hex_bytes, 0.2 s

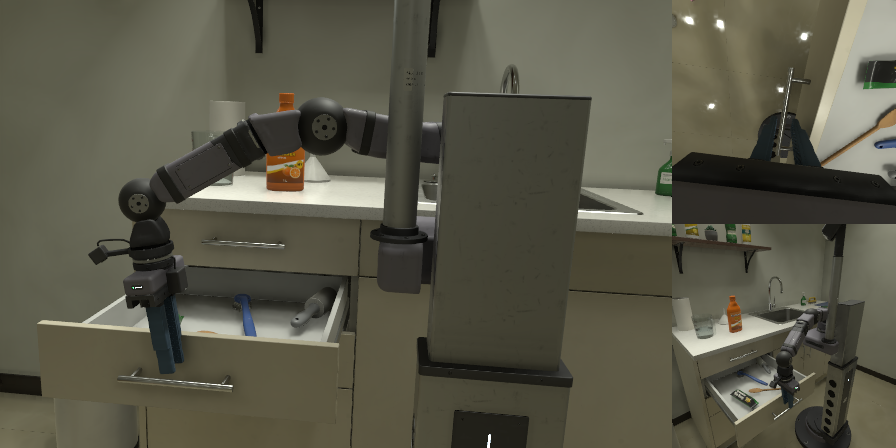R -261 415 875, 14 99 1, 12 -3 99, 26. Camera 492, 1 19 98, 100 -4 0

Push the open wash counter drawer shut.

8067FA8AA800800800CB5
